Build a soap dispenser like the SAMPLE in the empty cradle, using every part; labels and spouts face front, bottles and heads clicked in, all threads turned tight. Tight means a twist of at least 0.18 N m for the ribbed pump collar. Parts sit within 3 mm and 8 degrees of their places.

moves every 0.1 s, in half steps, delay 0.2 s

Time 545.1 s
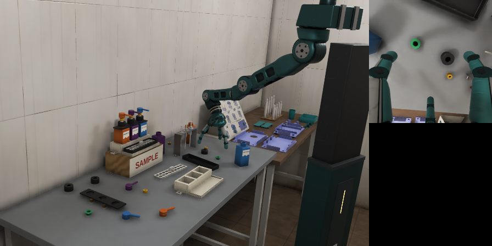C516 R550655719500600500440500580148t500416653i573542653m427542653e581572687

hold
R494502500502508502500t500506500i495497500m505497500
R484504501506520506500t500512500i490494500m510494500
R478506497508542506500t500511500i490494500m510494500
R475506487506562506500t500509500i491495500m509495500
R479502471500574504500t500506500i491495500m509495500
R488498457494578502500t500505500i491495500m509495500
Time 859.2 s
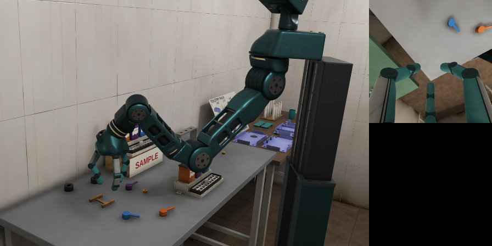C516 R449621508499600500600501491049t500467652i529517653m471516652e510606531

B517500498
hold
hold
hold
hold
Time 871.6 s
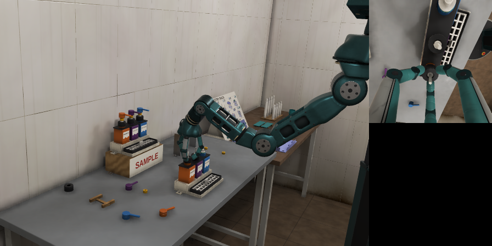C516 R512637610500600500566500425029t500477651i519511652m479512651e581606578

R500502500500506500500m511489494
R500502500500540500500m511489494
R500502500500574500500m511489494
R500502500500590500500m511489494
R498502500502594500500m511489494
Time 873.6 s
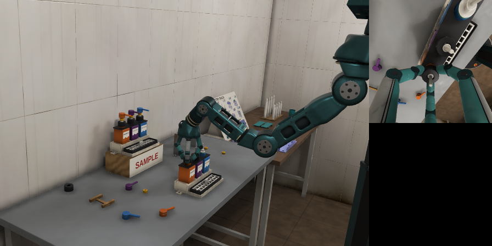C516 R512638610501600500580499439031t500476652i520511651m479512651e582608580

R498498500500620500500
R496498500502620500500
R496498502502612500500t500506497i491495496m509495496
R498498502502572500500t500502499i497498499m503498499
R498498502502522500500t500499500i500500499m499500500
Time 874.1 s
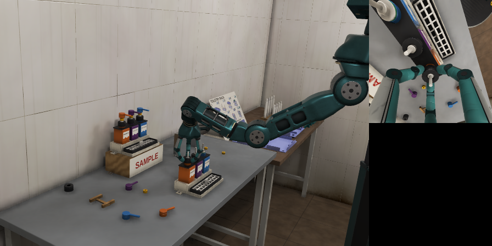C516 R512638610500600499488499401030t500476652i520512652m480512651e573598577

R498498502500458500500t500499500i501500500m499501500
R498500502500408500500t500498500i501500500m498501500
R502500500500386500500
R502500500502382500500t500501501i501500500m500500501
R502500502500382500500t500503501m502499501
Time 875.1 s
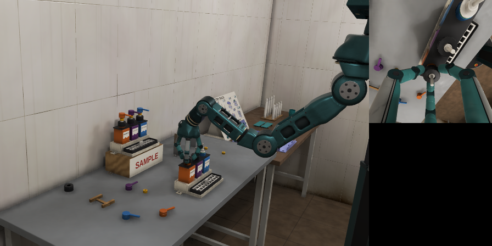C516 R511638610500600500582500443034t500477653i524514652m478513653e582608580

R502502498498614500500t500506497i491495497m511493496
R502502498500620500500t500511494i486492494m515491494
R500500498500620498500
R500500498500610498500t500508496i490494496m510494496
R500500498502570498500t500502499i497498499m503498499
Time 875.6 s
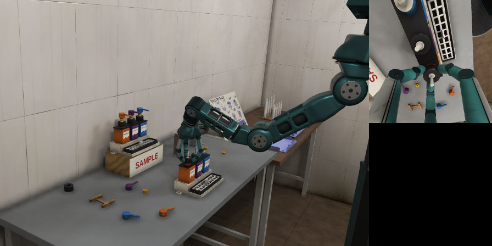C516 R511638610499600499509499400030t500479652i522513652m480512652e576602577

R500498498502520498500t500499500i501500500m499500500
R500500498500458500500t500498501i501501500m498501500
R500500498498408500500t500498500i502501500m498501500
R500500498500386498500t500498500i502501500m498501500
R500500500502382500500t500501499i498499500m502499500
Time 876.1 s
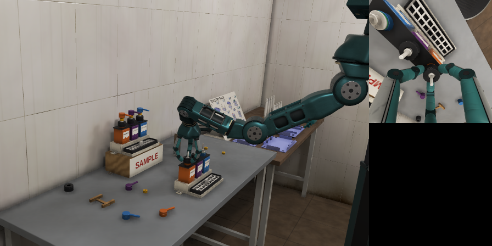C516 R511638610500600500490500401034t500476653i524514652m478512652e571595577

R502500502500380500500i496498500m504498500
R502500502500390500500t500501500
R500500502500430502500i496498500m499500500
R500500502500482502500t500504499i496498498m505497498
R502502502498544500500t500508497i491495496m510494495
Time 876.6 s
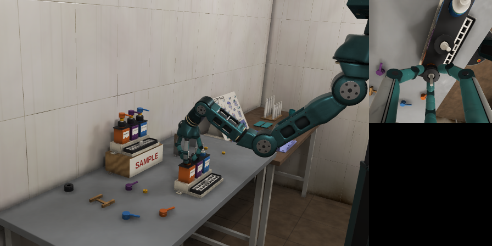C516 R511638610501600501580500440033t500476652i523513653m479512653e581607579

R500502500498592500500t500509496i489493494m513492494
R500500500500614500500t500507497i491495496m511494495
R500500500502618500500t500508497i490494496m512493495
R500500500500620500500t500509496i489493495m513493494
R498500500500612498500t500510496i488493495
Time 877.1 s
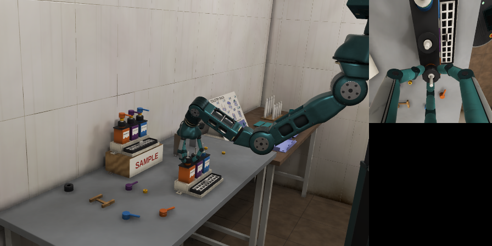C516 R512638610500600500531500405031t500477652i521512652m479512652e578604577

R498500500502570498500
R500498500
R500498500500504500500
hold
hold
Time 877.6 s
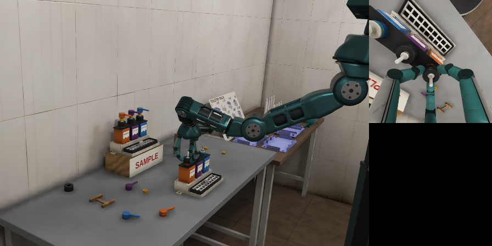C516 R512638610500600501467501405030t500477652i521512652m480512652e569592577

Rt500507497i491494496m510494496
R500500500500494500500t500502499i497498499m503498499
R500500500500454500500t500499500i501500500m499500500
R500500500498408500500t500499500i501501500m499501500
R500500500500386500500t500498500i501501500m498501500
R502500500500382500500t500501500i498499500m502499500
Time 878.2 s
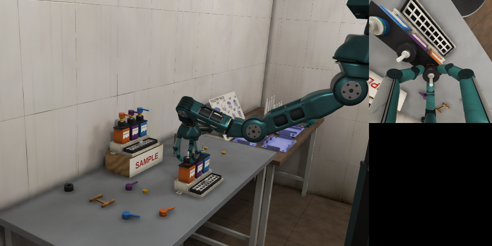C516 R511638610500600500480500402032t500476652i522513652m479512652e570595577

R502500500500382500500t500505498i493496497m508495497
R500500502500388502500t500510497i488493495m513493495
R500500502500430502500t500510496i487492494m514492493
R502500502500482502500
R502502502500544500500
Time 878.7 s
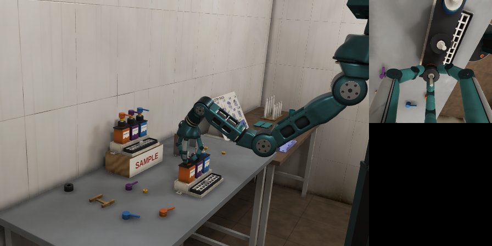C516 R511638610500600500576500435032t500477652i522512652m479512652e582607579

R500500502500592498500
R500500500498616498500i489494495
R500500500500618500500
R500500500502618500500
R500500500502610500500t500507498i491495497m510494496
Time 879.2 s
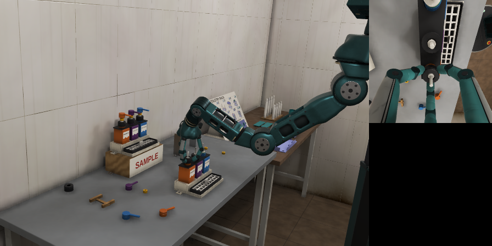C516 R512638610500600499540499408030t500477652i521512651m479512652e578604577

R500500500502572500500t500502499i497498499m504498499
R498500500500520500500t500499500i501500500m499500500
R498500500498456500500t500499500m499501500
R500502500498408500500t500498500i501501500m498501500
R502502500500386500500m498501500
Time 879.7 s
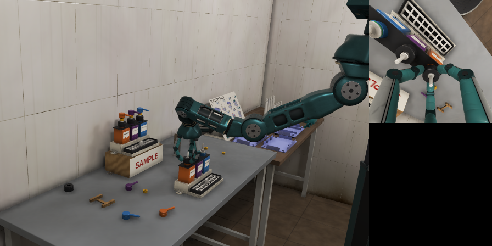C516 R512638610500600500468500405032t500476652i522513652m479512652e569592577

R500500500502380500500i501501500m502499500
R500500502502380500500m504498500
R502500502500390500500t500499500
R502498502500430502500m501500499
R502500502500482502500t500504499i495497498m506497497
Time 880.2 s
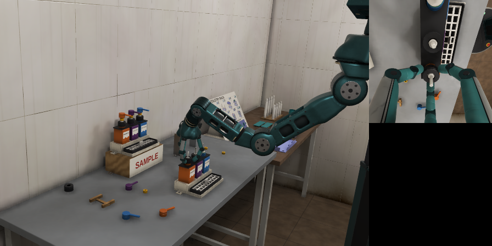C516 R511639610501600500562500421035t500474652i524514652m479512652e580606578

R502502502498544500500t500508497i489494496m511494494
R502502500498592500500t500511496i487492494m515492493
R500500500500616500500t500508497i489494496
R498498500500620500500
R498498500500618498500
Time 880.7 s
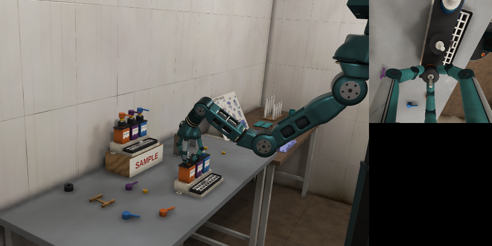C516 R512639610500600499560500420031t500476651i520512651m479512652e580606578

R498498502502610498500t500506498i492496497m510494496
R498498502502570500500t500502499i497498499m503498499
R500498502502520500500t500499500i500500499m499500500
R500498500500458500500t500498500i501500500m499501500
R498500500498408500500m499501500
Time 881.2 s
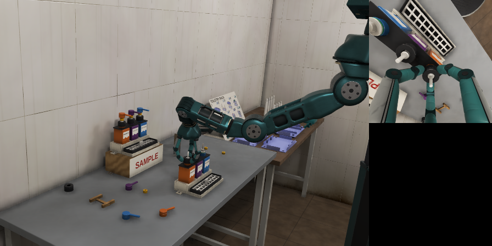C516 R512639610500600500469500405031t500476651i521512651m479512652e569592577

R500502500498384500500
R502500500500380500500t500500501i502501501m502499500
R502500502500380500500t500502501m504498500
R500500502500388500500
R500500502500430502500t500504500m499500500
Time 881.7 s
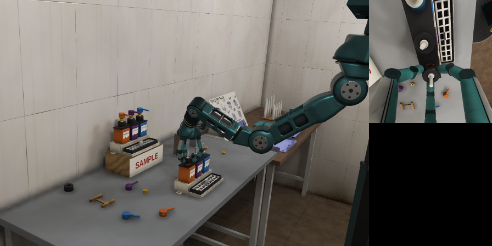C516 R512639610500600500543499410035t500474651i523513652m478513652e578604577

R502502502500482502500t500504500
R504502500500544500500t500504500
R504502498498592500500t500499500i499500500m502499499
R500502498498616500500t500503498i495497498m507496497
R500502498500618500500t500508496i490494496m512493495
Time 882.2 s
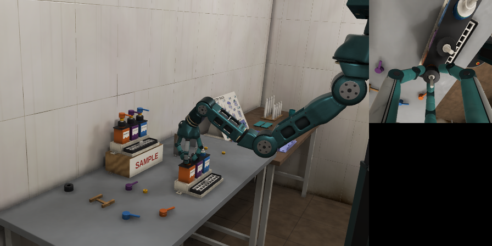C516 R511639610500600500574500433035t500478653i524514652m477513653e582607579

R500498500502618498500t500512495i486492494m515492494
R500498500502610498500i488493495
R500498500502570500500
Ri489493495m512493494
Rt500510496i491494496m510494495
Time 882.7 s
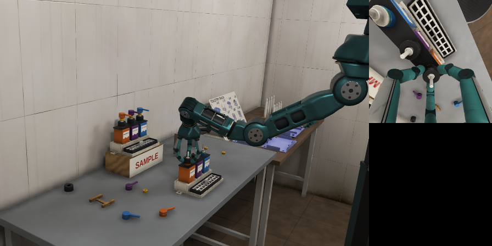C516 R512639610500600500478500402031t500478652i522512651m480512652e570594577

Rt500508497i493496497m508495497
Rt500506498i495497498m506496498
R500498500500502500500t500502499i498499499m502499499
R500498500500494500500t500499500i501500500m500500499
R500498500498452500500t500499500m499500500
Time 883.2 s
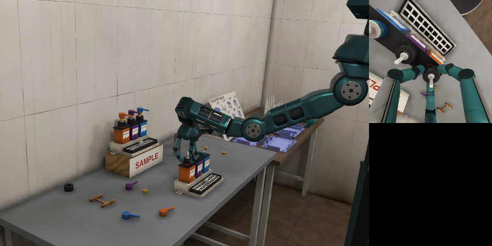C516 R512639610500600501467500405031t500477652i522513651m479512652e569592577

R500500500498408500500t500498500i501501500m499501500
R502500500500386500500t500498500i501501500m498501500
R502500500502382500500t500501499i500500501m501500500
R502500500500382500500t500506498i495497498m506497498
R502500502500390500500t500510497i489494496m511493496
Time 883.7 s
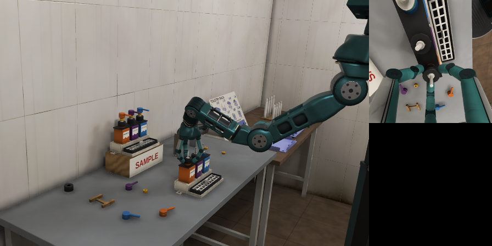C516 R511639610500600500533500406036t500474652i524514652m478513652e576602577

R500500502500430502500t500511496i487492494m513492494
R502500502500482502500i489494495
R502500500500544500500m513492494
R502502500500592498500t500508497i491495496m512493495
R502502500498614500500t500509496i490494496m513492494
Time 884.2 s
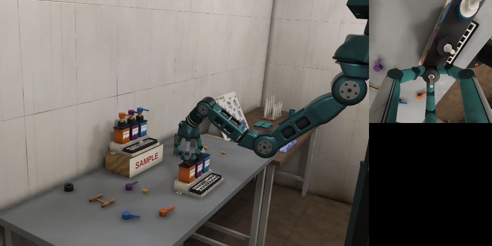C516 R511639610500600500579500439030t500478652i521512651m479512652e583608580

R502500500500618500500
R500500500500618500500
R500500500502610500500t500507498i492496497m510494496
R500500500502572498500t500502499i497498499m503498499
R498500500500520498500t500499500i501500500m499500500
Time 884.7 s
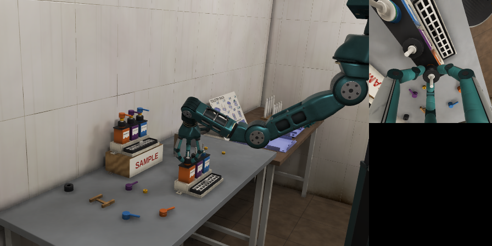C516 R512639610499600500487499401030t500478651i521512651m479512652e573598577

R498500500498456500500t500499500m499501500
R500500500500406500500t500498500i501501500m498501500
R502502500500384500500
R500500500500380500500t500501500m501499500
R500500500500382502500t500505499i494497499m507496498
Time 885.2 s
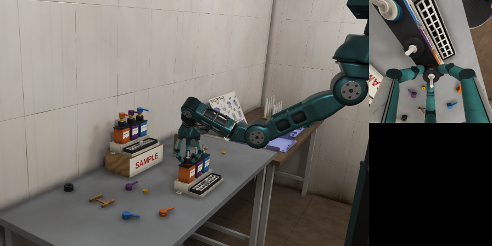C516 R512639610501600500511500401035t500476652i523513651m477513652e573598577

R500500502500390502500t500510497i489494496m512493495
R502500502500430502500t500510496i488493495m513492494
R502500502500482502500
R502500500500544500500
R502500500500592498500
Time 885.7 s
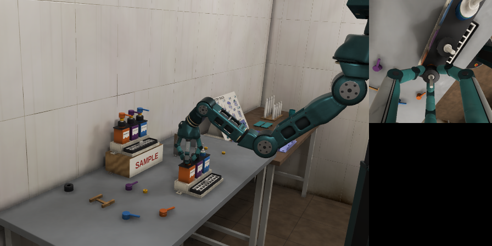C516 R511639610500600500582500443031t500478652i521512651m479512652e583608580

R500500500500614500500
R500500500500618500500
R500500500500620500500
R500500500500610500500t500506498i492496497m509494496
R498498500502570500500t500502499i497499499m503498499
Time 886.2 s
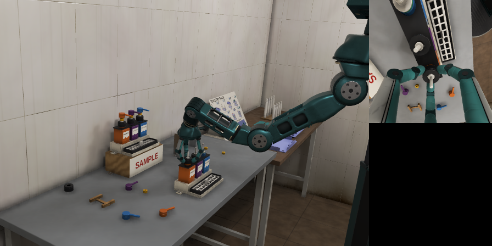C516 R512639610500600499509499400030t500478651i521512651m479512651e576602577

R498498500502520500500t500499500i501500500m499500500
R498500500500456500500t500499500m499501500
R500500500498408500500t500498500i501501500m498501500
R500500500500386500500
R500500500502382500500t500499501i502501501m501499501
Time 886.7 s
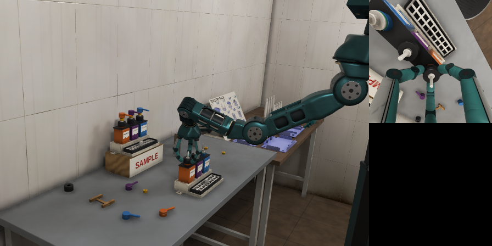C516 R512639610500600500490500400034t500476652i523513651m478513652e571595577

R502500500500380500500t500499501m503498501
R502500502500390500500
R500500502500430502500t500499500m505497500
R500500502500482502500t500503499i497498499m504498498
R502502502498544500500t500508497i491495497m509495495
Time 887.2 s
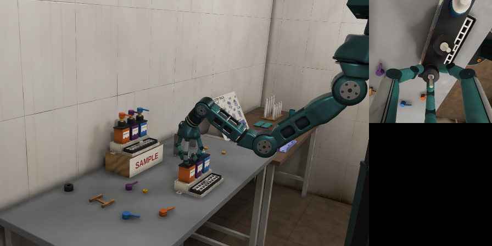C516 R511639610500600501580500440036t500474653i525514652m478513653e582608579

R504502500498592498500t500512496i487492495m514492493
R500500500500614500500t500510496i488493495m514492493
R500500500502618500500i490494495
R500500500502618500500
R500500500500610500500
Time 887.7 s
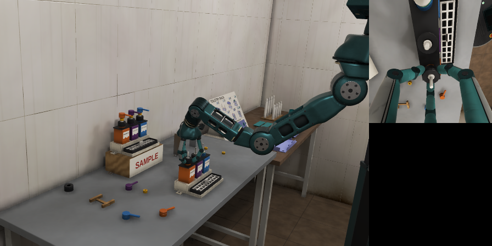C516 R512639610500600499530500405030t500478652i521512651m479512652e578604577

R500498500500570498500
R500498502502526498500
Rt500507497i491495496m511493495
R500498500500500500500t500505498i493496497m509495496
hold
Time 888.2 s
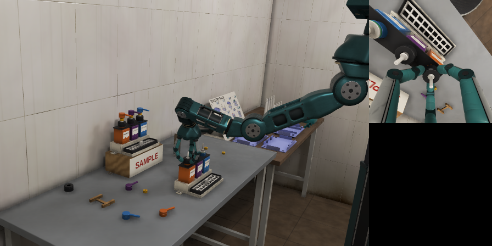C516 R512639610500600501467501405030t500478651i521512651m480512652e569592577

hold
Rt500504498i495497498m507496497
R500498500500494502500t500501499i498499499m502499499
R500500500500454502500t500499500i501500500m499500500
R500500500498408500500t500499500m499501500
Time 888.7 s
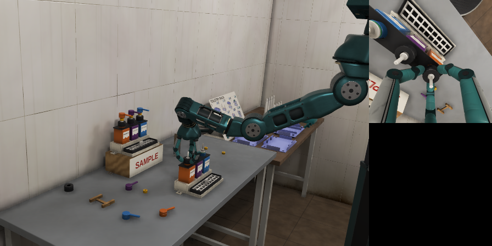C516 R512639610500600500468500405031t500477652i522513651m479512652e569592577

R500500500500386500500t500498500i501501500m498501500
R502500500500382500500t500499500m502499499
R502500500500382500500t500503499i495497499m506496498
R500500502500390500500t500508498i490495497m511494496
R500500502502430502500t500510497i487493495m514492494
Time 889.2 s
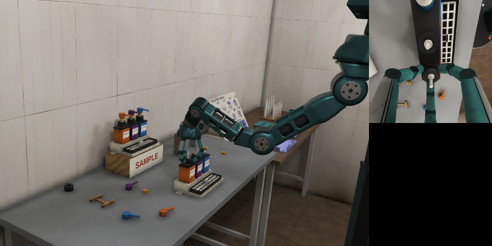C516 R512639610501600500552499415035t500475652i523514651m478513652e578604577

R502500502500482502500
R502502502498544500500
R502502502498592498500
R502502502500614500500
R502502500502618500500
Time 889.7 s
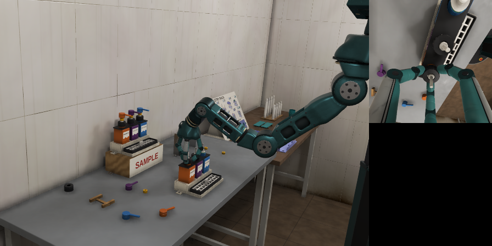C516 R511639610500600500568500426030t500478651i521512651m480512652e582608579

R500502500500618498500
R500502500500610498500t500506498i492496497m510494496
R500500500502570500500t500502499i497498499m503498499
R500500500502520500500t500499500i501500500m499500500
R500500500500458500500t500498500m499501500
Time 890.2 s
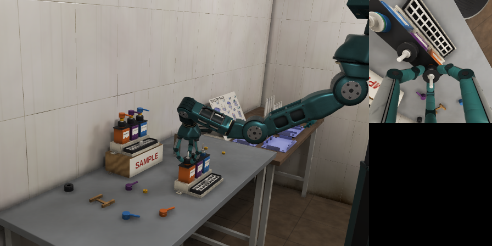C516 R512639610500600500472500404031t500477651i522512651m480512652e570594577

R500502500498408500500t500498500i501501500m498501500
R500502500498384500500i501501500
R500500500500380500500t500498501i499500501
R500498502502382502500i497499501
R500498502500390502500
